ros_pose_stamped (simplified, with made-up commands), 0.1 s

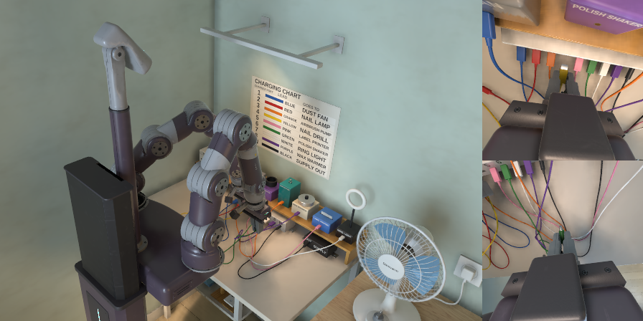R 353 -158 125, 21 2 -98, 0 -100 -2, 9. L 482 17 53, 26 0 -97, -1 -100 0, 15. Base. Camera -642 -956 1154, 64 57 -51, 69 -73 4
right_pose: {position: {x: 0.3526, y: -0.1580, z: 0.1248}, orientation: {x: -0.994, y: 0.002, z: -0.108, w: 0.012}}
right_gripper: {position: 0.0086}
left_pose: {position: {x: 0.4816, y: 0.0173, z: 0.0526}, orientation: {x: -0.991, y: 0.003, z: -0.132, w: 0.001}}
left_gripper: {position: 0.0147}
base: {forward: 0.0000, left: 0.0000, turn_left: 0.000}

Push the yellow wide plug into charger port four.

right_pose: {position: {x: 0.3525, y: -0.1580, z: 0.1248}, orientation: {x: -0.994, y: 0.002, z: -0.108, w: 0.012}}
right_gripper: {position: 0.0000}
left_pose: {position: {x: 0.4815, y: 0.0173, z: 0.0527}, orientation: {x: -0.991, y: 0.003, z: -0.132, w: 0.001}}
left_gripper: {position: 0.0000}
base: {forward: 0.0001, left: 0.0000, turn_left: 0.000}
